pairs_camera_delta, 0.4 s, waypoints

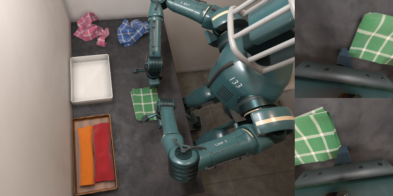R 20 -68 1186, -6 38 92, -15 -92 37, 0. L 59 117 1104, -7 41 91, -15 -90 40, 0. Camera 1063, 6 -42 -91

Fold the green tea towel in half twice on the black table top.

R: position x=+1 y=+2 z=+2 grip=+1
